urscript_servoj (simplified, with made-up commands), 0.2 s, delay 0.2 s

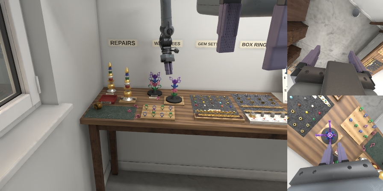R joints -44 95 -57 84 12 30 149, -3 -608 187, -3 34 -94, 82 55 17, 19. L joints 16 123 -14 133 -70 25 129, 292 448 561, 0 0 -100, 0 -100 0, 94. Torso joints 758. Base. Camera 514 715 628, -23 -89 -39, -97 25 -1
right: servoj([-0.7765, 1.6563, -0.9980, 1.4651, 0.2075, 0.5155, 2.6087])
right: rq_move(203)
left: servoj([0.2776, 2.1416, -0.2521, 2.3254, -1.2231, 0.4361, 2.2487])
left: rq_move(0)
set_torso([0.758])
set_base([0.000, 0.000, 0.0000])

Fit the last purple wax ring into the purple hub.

right: servoj([-0.7533, 1.6922, -0.9982, 1.7929, 0.3170, 0.0429, 2.3628])
right: rq_move(201)
set_base([0.000, 0.000, -0.0002])
